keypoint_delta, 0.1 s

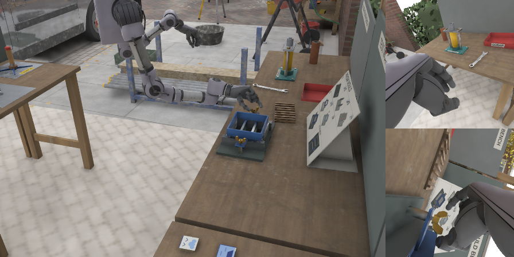R 272 795 1574, 48 30 -83, 88 -9 47, 37, tips 15 10 125, 24 81 126, 5 43 73, -11 40 65, -27 37 59. L -5 679 2191, 25 93 -28, -82 5 -56, 20, tips 16 -30 124, 22 -65 125, 5 -64 126, -12 -65 122, -32 -65 109. Base. Camera 890, -1 50 87, 100 3 0

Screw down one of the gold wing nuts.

R500486500t500500500i500501500m500500501r500500500l500500501 L500500500496500497504500503t500500501i500500500m500499500r500500500l500501500
